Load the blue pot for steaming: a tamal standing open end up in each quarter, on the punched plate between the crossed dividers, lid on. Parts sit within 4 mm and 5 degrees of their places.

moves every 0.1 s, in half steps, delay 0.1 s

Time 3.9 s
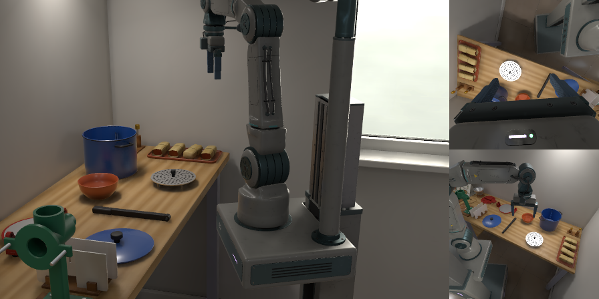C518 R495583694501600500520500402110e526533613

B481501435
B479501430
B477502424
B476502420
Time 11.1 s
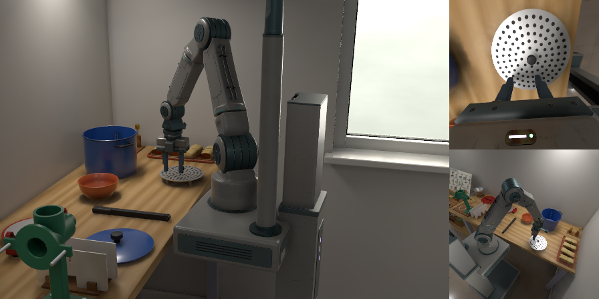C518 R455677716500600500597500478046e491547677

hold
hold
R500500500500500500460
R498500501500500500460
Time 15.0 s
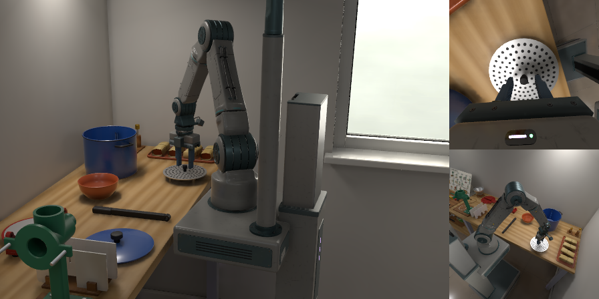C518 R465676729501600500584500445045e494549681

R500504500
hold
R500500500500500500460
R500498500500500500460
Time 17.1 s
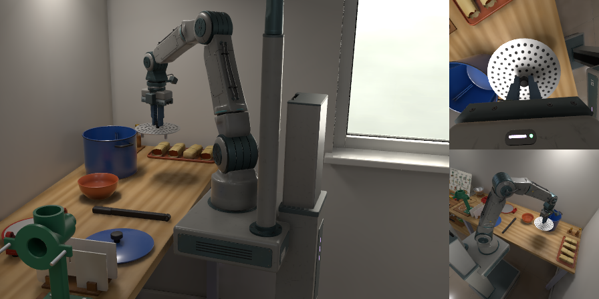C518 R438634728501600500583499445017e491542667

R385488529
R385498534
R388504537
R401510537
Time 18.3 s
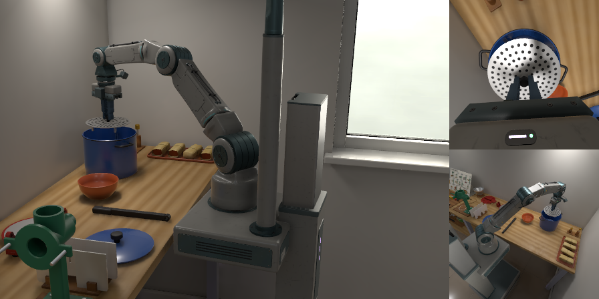C518 R392634742500600500583500445017e460570686

R503512501
R506524504
R505540502
R503550501
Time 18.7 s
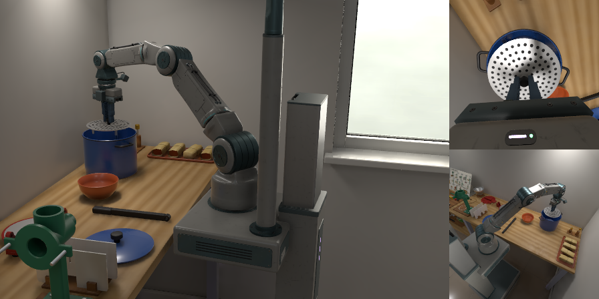C518 R393638743500600500583500445017e460570687

R500558500
R500566500
R500578500
R500588500
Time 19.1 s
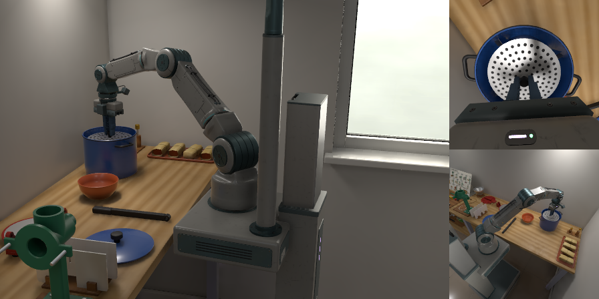C518 R393651743501600500583500445017e459572688

R500590500
R500584500
R500568500
R500552500
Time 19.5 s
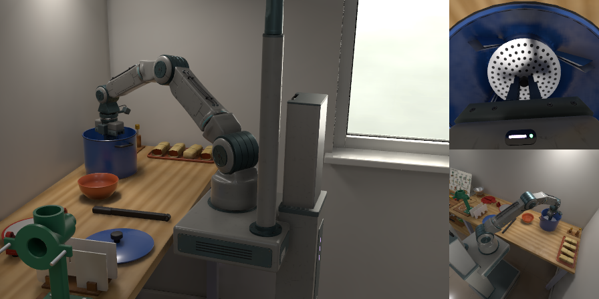C518 R393670743501600500583500445017e457578692

R502532499
R502518499
R500506500
hold
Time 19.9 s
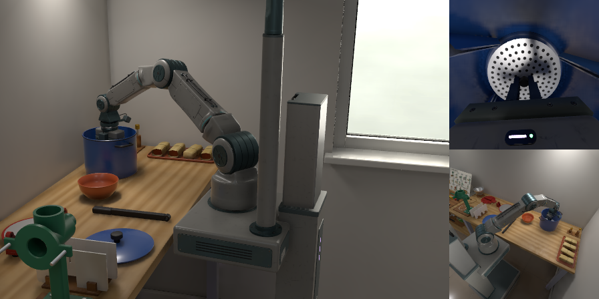C518 R393677743500600500584500445017e456582693

hold
R500502500500500500523
hold
hold
hold
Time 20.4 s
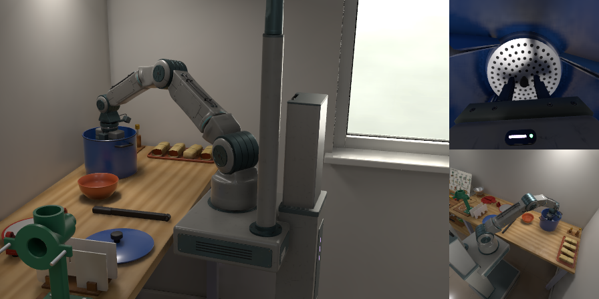C518 R393677743500600500584500445040e456582693

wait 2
R500484500
R498466501
R496436499
R496414495
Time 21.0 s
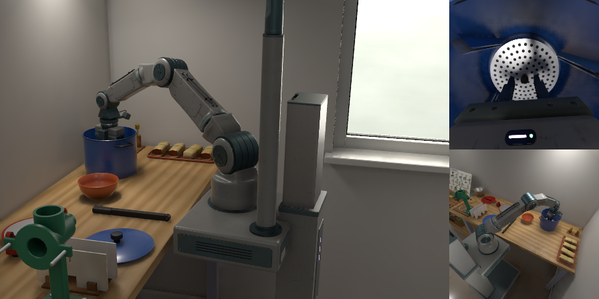C518 R393672743500600500583500445040e456581693

R497396484500502500500
R498390469500504500500
R500398441500510500500
R501416413499514498500
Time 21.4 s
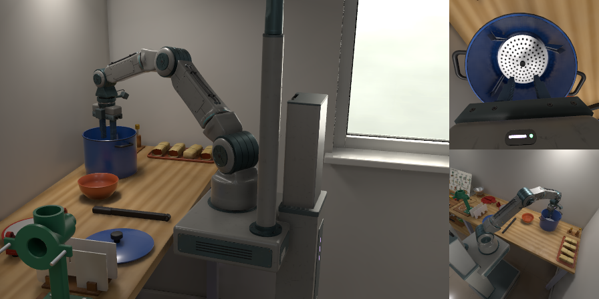C518 R392650738500600501582500443040e459571687

R503438393499518498500
R503456382500520500500
R506470377500522500500
R505476375498522501497
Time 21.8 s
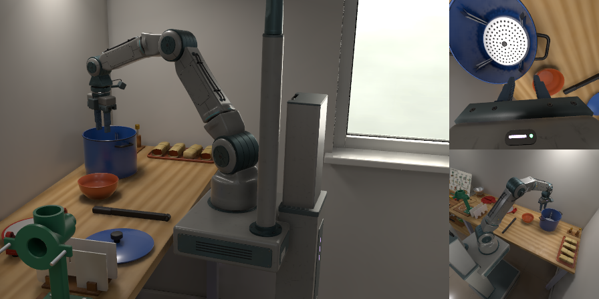C518 R393637715500600501573501432040e465556673

R505484375497520499500
R505490375499520498500
R505494375500522500500
R505496373498522501497
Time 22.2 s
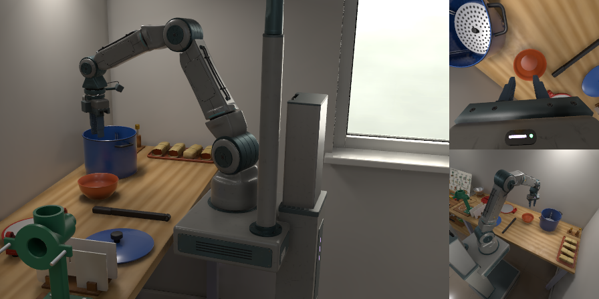C518 R394634687501600501562501421037e470546658

R505500373498522501500
R505502375499522498500
R505504375499520498500
R505506375500520500497
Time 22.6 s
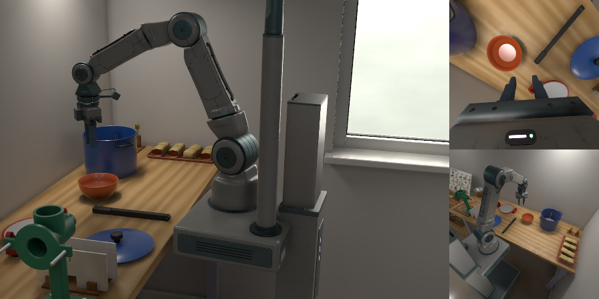C518 R395634660501600501548500412034e474541646

R505508375498522501500
R506508373498522501500
R505512373500522500500
R505512375499522498500
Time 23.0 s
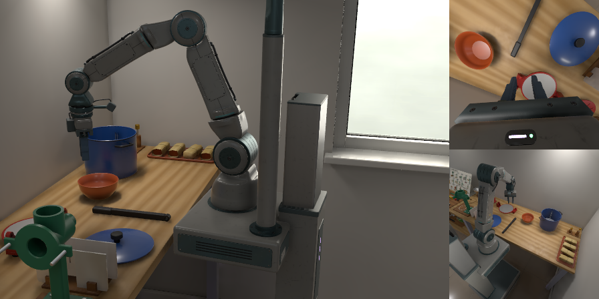C518 R397636633500600501533501406031e476539637

R505514375499522498500
R505514375498520501497
R505516375498520501500
R505516375500522500500
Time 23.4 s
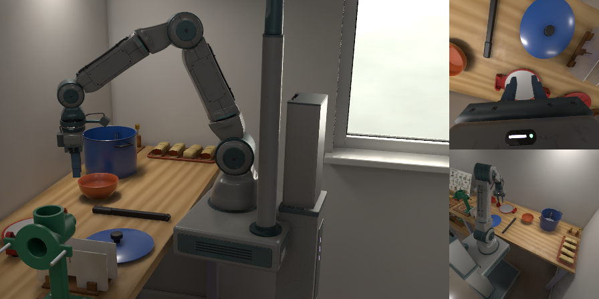C518 R398639605500600500518500402028e473540630

R505518375500522500500
R505518375500522500500
R506520377498522501500
R504522378498522501500
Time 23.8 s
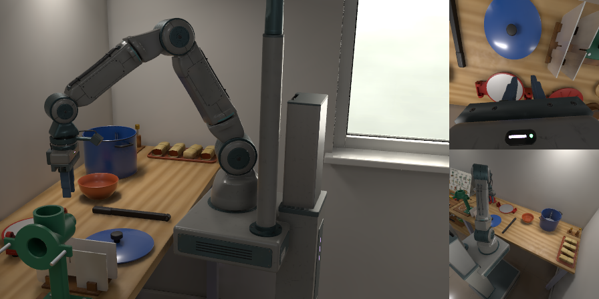C518 R399643578501600501501501400028e466543620

R504524378500520500500
R505526380500520500500
R504528391498520501500
R503526406498516501500
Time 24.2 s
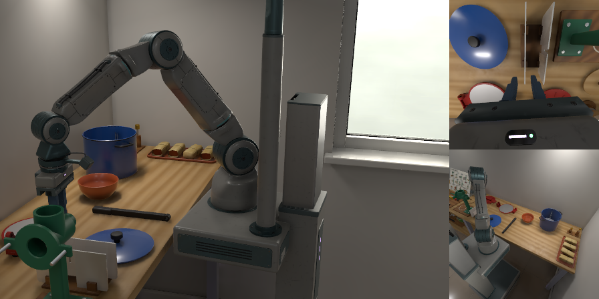C518 R400649552501600501486501401028e459550606

R501524436500510500500
R500520464500506500500
R501512485
hold
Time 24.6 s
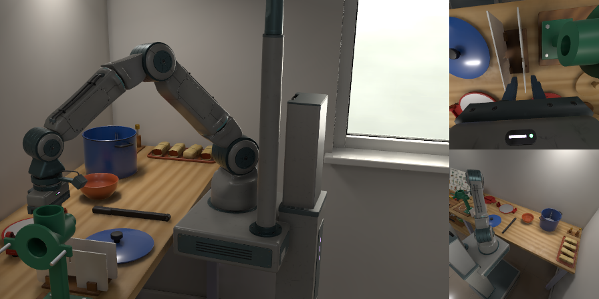C518 R400654539501600501478501402028e455557597

hold
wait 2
R499510504498500501500
R498524507
R498538505
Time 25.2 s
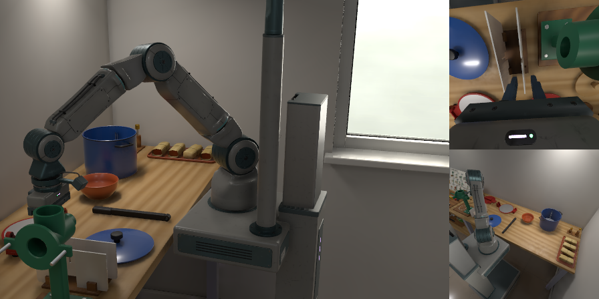C518 R400655539500600500478500402028e455557596

R498546501e482516496
R500538500e484514497
R501524502e490510497
R501510502
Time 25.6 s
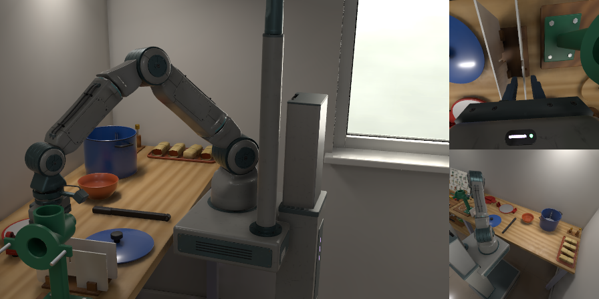C518 R400663540500600500479500402028e451560596

hold
hold
R500500500500502500472
hold
hold
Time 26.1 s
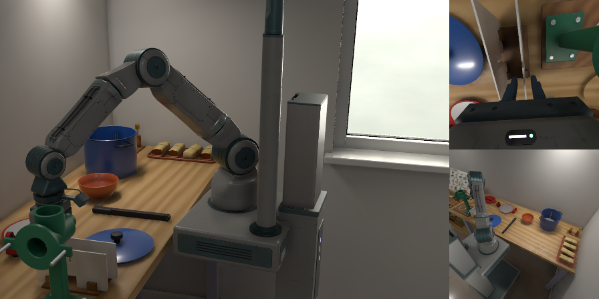C518 R400665540500600500478500402028e451560595

hold
hold
hold
R500484500
R500464500
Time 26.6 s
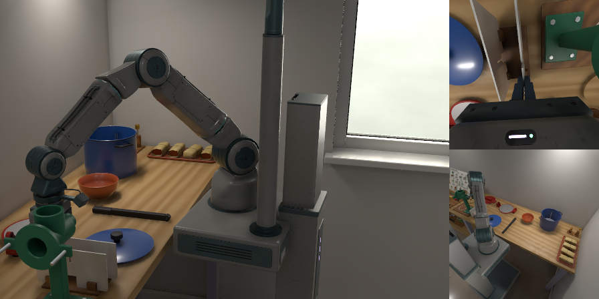C518 R400665540500600500478500403002e451561595

R503436503500498500500
R505412509
R502396531500494500500
R499394553500486500500
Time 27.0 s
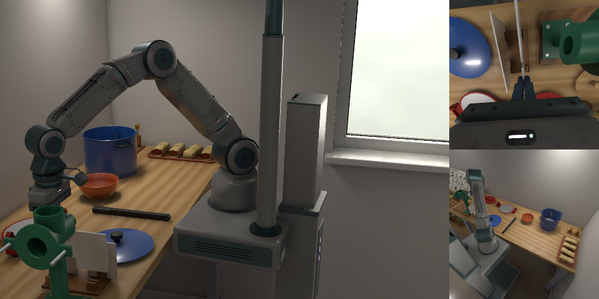C518 R401649541500600500479500402002e455556598

R497404577500480500500
R497420594500476500500
R497434607500474500500
R495444612500472500500
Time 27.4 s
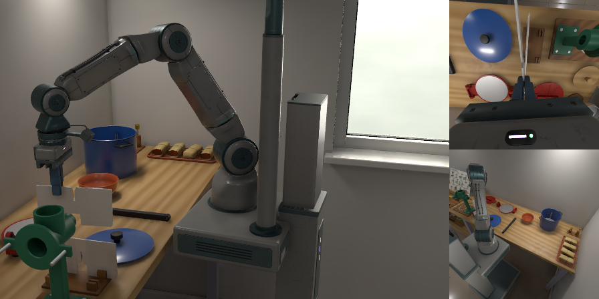C518 R400630559499600500495500400002e464546610

R494456616501470497500
R495464620502470499500
R494470623500470500500
R494472623500468500500
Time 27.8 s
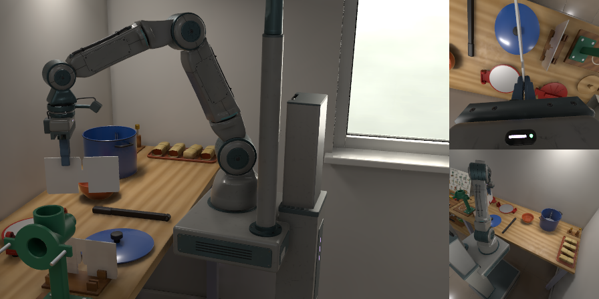C518 R399621585500600500517500401002e474540622

R494478623502468499500
R494482623502468499500
R495486625500468500500
R493488625500468500500
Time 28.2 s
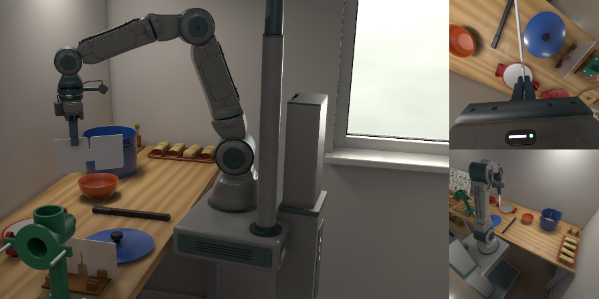C518 R397616611500600500540500408002e480537629

R493492625502468499500
R492494623502468499500
R493496625500468500500
R493498625500468500500
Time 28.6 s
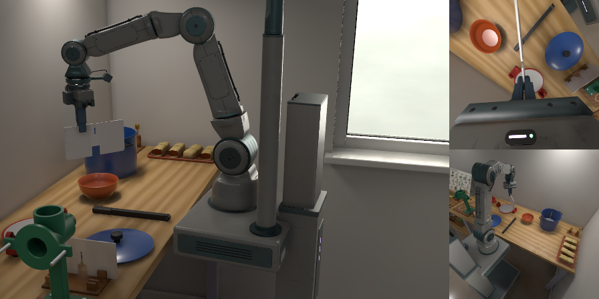C518 R396615639500600500561500421002e482537635

R495500625501468502500
R494504623502468499500
R495504625502468499500
R493506625500468500500
